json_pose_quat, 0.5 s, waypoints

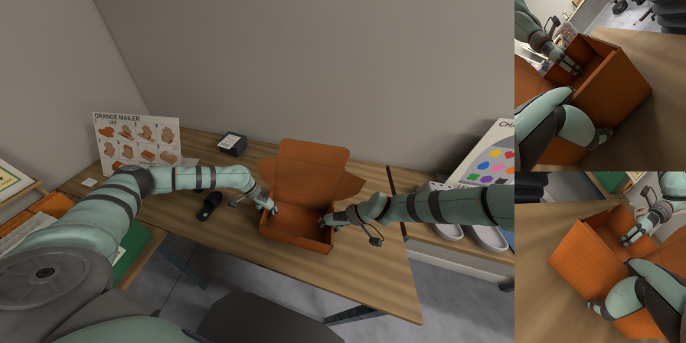R 447 -100 834, 0 0 -100, -2 100 0, 3, tips 13 31 103, 18 46 104, 4 47 103. L 440 126 835, 0 -1 -100, -4 100 -1, 6, tips 13 -32 103, 17 -49 103, 3 -52 103. Base. Camera 108 29 1425, 65 25 -71, 33 -94 -2
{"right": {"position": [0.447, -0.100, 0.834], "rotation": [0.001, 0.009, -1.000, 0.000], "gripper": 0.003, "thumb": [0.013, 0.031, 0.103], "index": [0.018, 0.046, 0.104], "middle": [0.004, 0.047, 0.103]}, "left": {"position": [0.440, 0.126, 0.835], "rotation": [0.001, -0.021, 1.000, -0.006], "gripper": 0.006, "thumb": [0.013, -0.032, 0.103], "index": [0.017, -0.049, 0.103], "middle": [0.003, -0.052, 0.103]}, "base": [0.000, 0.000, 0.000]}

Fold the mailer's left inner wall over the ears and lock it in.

{"right": {"position": [0.447, -0.099, 0.831], "rotation": [0.003, 0.010, -1.000, -0.002], "gripper": 0.005, "thumb": [0.013, 0.030, 0.103], "index": [0.018, 0.048, 0.104], "middle": [0.004, 0.049, 0.103]}, "left": {"position": [0.440, 0.125, 0.830], "rotation": [0.000, -0.021, 1.000, -0.003], "gripper": 0.008, "thumb": [0.013, -0.031, 0.103], "index": [0.018, -0.051, 0.104], "middle": [0.003, -0.053, 0.104]}}
